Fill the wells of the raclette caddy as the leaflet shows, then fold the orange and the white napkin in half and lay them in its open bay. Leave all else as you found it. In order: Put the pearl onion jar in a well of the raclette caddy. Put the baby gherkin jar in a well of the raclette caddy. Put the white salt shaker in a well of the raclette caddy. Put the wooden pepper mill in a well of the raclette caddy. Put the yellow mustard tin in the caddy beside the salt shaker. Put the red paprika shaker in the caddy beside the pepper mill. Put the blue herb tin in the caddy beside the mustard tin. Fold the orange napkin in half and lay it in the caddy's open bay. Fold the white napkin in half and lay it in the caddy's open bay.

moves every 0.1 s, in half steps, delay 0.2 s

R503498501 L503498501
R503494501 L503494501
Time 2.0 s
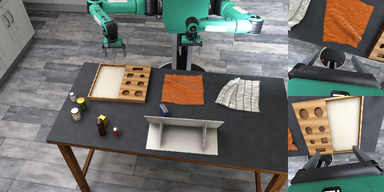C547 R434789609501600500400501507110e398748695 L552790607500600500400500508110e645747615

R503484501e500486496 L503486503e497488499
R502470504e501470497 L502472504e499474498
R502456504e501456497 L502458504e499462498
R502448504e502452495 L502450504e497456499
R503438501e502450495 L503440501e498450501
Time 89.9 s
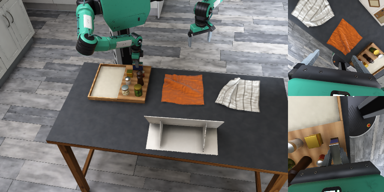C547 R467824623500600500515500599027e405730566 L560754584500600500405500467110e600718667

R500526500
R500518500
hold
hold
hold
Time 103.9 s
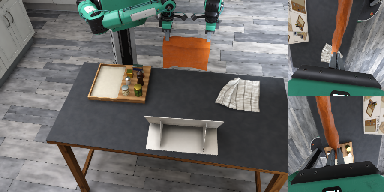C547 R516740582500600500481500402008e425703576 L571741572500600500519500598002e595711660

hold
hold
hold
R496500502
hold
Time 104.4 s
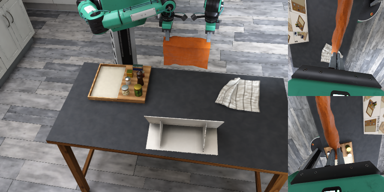C547 R516740582500600500481500402008e425703576 L570741573500600500519501598002e595711660

hold
hold
B499500498
B494497487
B487494469
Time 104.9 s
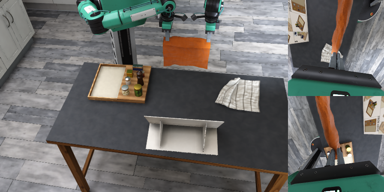C547 R516741582500600500481500402008e424703576 L570741572500600500519500598002e595711660

B479491452
B473489441
B471488438
R498496505 B473489441
B479491451
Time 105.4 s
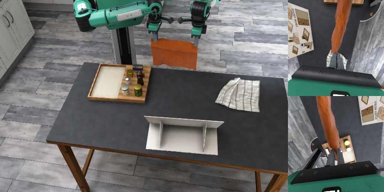C547 R490741580500600500467500406008e395703590 L543741563500600500533500594002e578711644

B486494467
B494498486
hold
hold
hold
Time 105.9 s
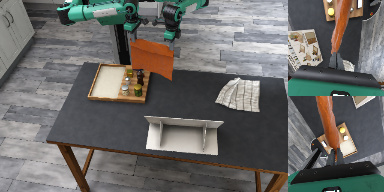C547 R469740583500600500455500410009e380704600 L519741558500600500545500589002e567711636

hold
hold
hold
hold
hold
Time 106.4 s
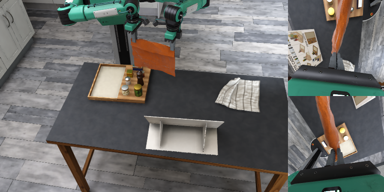C547 R470740582500600500455500410009e380703600 L520741558500600500545501589002e567711636

R492498501500496500500 L495498509500496500500
R485498500500492500500 L491496515500492500500
R472498497500484500500 L485496526500484500500
R465498494500476500500 L481496537500476500500
R460496489500470500500 L477498543500470500500
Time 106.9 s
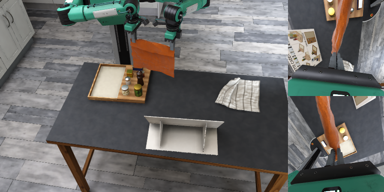C547 R468740582499600500459500409009e378704600 L519741560500600500541501591002e568711637

R458498488500468500500 L474498546500468500500
R457498486500468500500 L473498549500468500500
R460500487500468500500 L469498550500468500500
R464498487500468500500e474504500 L469498548500468500500e507492510
R466498486500466500500e471492504 L467498549502468499500
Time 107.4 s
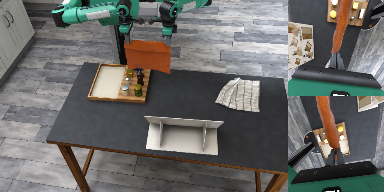C547 R458740578500600500488500401007e369707599 L513741572500600499512501599002e572711642

R466496486500466500495e473480507 L465498550502466499500
R468498486500468500500e478486505 L462498549500466500500
R470498485498468501500 L460498548500468500500
R472498486500468500500 L458496549501468502500
R473500488500468500500 L458498549501466502500
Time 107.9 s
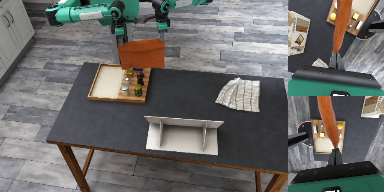C547 R450740574500600500518500402002e362704600 L504741585501600499482501598002e573709644

R476498489500468500500 L455498548500466500500
R478498490498466501500 L453498547500468500500
R478498490500466500500 L451498547500468500500
R481500491500468500500 L450498546500468500500
R483500490500468500500 L449498544500466500500e481478486
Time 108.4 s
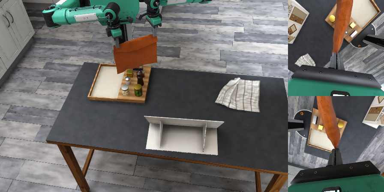C547 R444740570500600500546500411002e358706600 L493741597500600499454501589002e571706643

R485498491500466500500 L447498543501466502500
R486498493500466500500 L446498541501468502500
R488498497500468500500 L446498541500468500500
R489500496500468500500 L443498540500466500500
R490500498500468500500e498500501 L442500538500466500500
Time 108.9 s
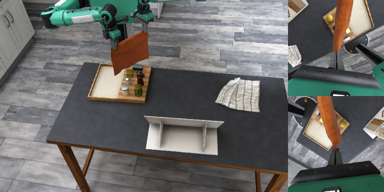C547 R441740567500600500568500427002e356708600 L481741606500600499432501573002e566701639

R492502497500468500500 L443502535500468500500e462474477
R497504497500466500500 L444504531501468502500e463472479
R500506500500466500500 L444504531501466502500
R503508501500468500500 L446508527500466500500
R503508501499468498500 L446508526500468500500
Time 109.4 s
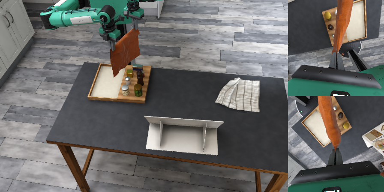C547 R440741566500600500587500450002e356709600 L467742615500600500413501550002e556693634

R505510502499466498500 L447510523500468500500
R506512504498468501500 L446512521500468500500
R499520509498474501500 L448520520501472502500
R490530511500480500500 L451530519499480503500
R475548513500488500500 L455548517498488501500
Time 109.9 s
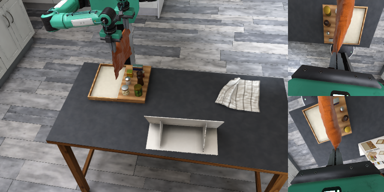C547 R441745566500600499598500479002e356712599 L452746621501600500402501521002e544688628

R469564513 L461564515500496500500e459514472
R471576513 L470576511
R480580509502500499500e472542501 L481580506
R485582506e481538502 L486582504
R487582506 L487582506
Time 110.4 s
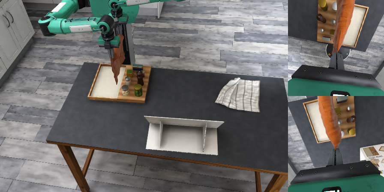C547 R435760569500600499599500484002e348722599 L443761624501600500401501516002e534692620

R483578505 L483578505e471540473
R476568506 L476568504
R466564508 L466564508
R458560509 L458558509
R452550510 L451550508
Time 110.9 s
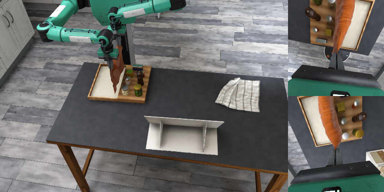C547 R429782570500600500599500484002e341731601 L437783625501600500401500516002e525702613

R446546510 L447548510
R442544512e453540522 L444546511
R441542510 L441542510
R440544513 L441542510
R439542511 L441542510
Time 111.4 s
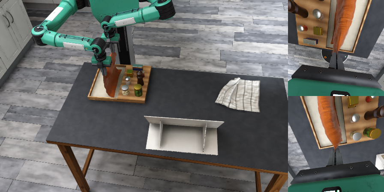C547 R417794571501600500599499484002e328740606 L424795626501600500401500516002e508710607

R442540512 L441540510
R444540511 L443540509e433528496
R444540511 L446540510
R446540510 L447540510
R456542510 L456542508
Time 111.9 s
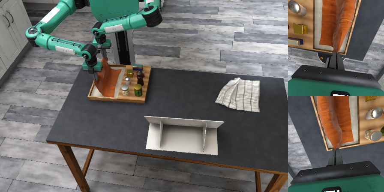C547 R401806574501600500599499484002e315745614 L409806629501600500401501516002e491718605

R468544507 L466544508
R480536504 L479538507
R486528504e495504504 L486530504
R493514503e498498501 L494516502
R499504503e500502500
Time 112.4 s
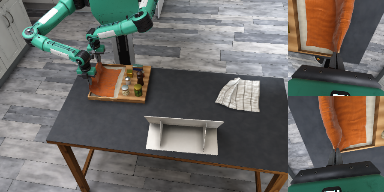C547 R391817575501600500599499484002e310749619 L399817630500600500401500516002e481726605

hold
hold
hold
hold
R503496501 L503498501
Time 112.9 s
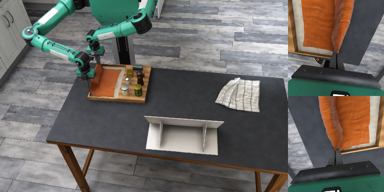C547 R391818575501600500599499484002e310749619 L398818630500600500401500516002e481727605

R507496501 L507498501
hold
hold
L501500502
hold
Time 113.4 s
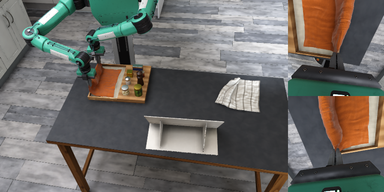C547 R391818575501600500599499484002e310749619 L399818630500600500401500516002e482727605

hold
R513496499499500492500 L514496498499500492500
R529492496498500486500 L529492496497500484500
R548490490497500482500 L547490493496500480500e503472501
R562492488496500480500 L562492488496500480500e515472500
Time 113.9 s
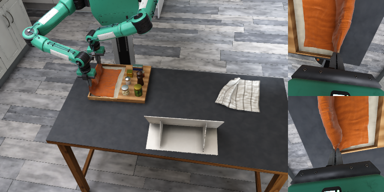C547 R393817575504600499599496484002e310749619 L401818630504600500401504516002e481725605

R569502488496500480500 L571504487497500482500e517486499
R568514490496500480500 L567516489498500481500e514496498
R560526492497500482500 L558526493498500479500
R550536496497500482500 L550534496496500480500
R541538495496500480500 L542540497496500480500
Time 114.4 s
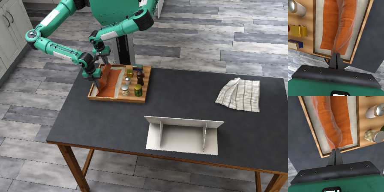C547 R408819571521598497596479484002e316755616 L416820626521598497404521516002e483722605

R534540498496500480500 L536540498497500482500
R523540499 L525540498
R513538501e507516501 L515538500500500496500e504540498
R507532501e510512498 L505534502e510548498
R501524502e504508500 L499526503499500503500e512544497
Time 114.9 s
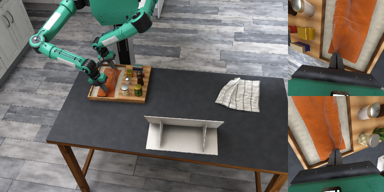C547 R417829570534594494593465485002e318762617 L425830625534594495407535515002e481728605

R497514503503500512500e519504489 L496516502501500513500
R495506504504500524500 L497506503502500525500
R499508503505500533500 L499504503505500533500
R498510501504500535500 L501506502505500533500
R496512502504500535500 L500508500505500531500
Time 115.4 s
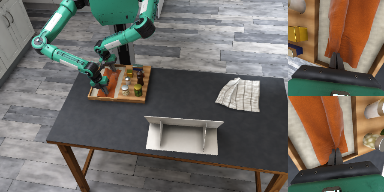C547 R417833570522597496596478484002e324762614 L424835625521598497403521516002e491734604

R494516502505500531500 L501510502504500529500
R495516504504500520500 L501510502502500519500
R493514505503500512500
R493514505
hold
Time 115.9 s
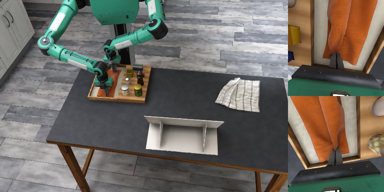C547 R417834570503600498599497484002e333759608 L424836625501600499401501516002e503737604

hold
R498510505 L503506501
R500504504503500501510 L504504500502500499510
R504504505503500501506 L509504501502500499506
R508502503501500502505 L511504500499500498509
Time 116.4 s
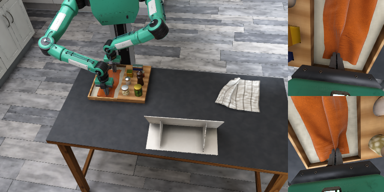C547 R417834570502600499599498484008e333759608 L424836625501600500401501516004e504737605

R510496502 L509504501
R509496501500500500506 L510504502499500498512
R508498499 L510504502
R508498499500500500507 L510504502500500500506
R507498501 L512504502
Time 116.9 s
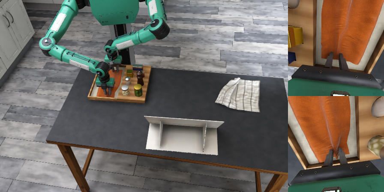C547 R419835570501600500599499484019e335760607 L426836625501600500401501516020e506737605

R509496501500500500506 L511504500499500498507
R509498501 L511504500
R509498501500500500507 L511504500499500498506
R509498501 L511504500
R509498501500500500506 L511504500499500498507
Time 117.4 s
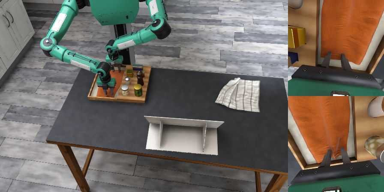C547 R421835569501600500599499484039e337760607 L428836625501600500401501516039e508737605

R509498501 L511504500
R507498501498500501507 L509504501499500498506
R504498500 L509504501
R503498501500500500500 L505504502
R501490502 L503494503e497492499
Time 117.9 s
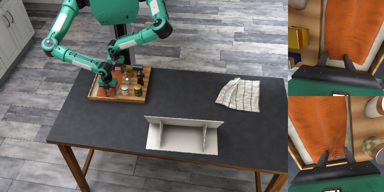C547 R423834569501600499599499484052e338760606 L430836624500600499401500516052e510736605

R501478502 L503482503e497484499
R501452502e497474493 L501456502e502466499
R502428504e498478494 L501430502e510452502
R501408502e494454492 L501410502e518440505
R502404504 L502402504e520440507
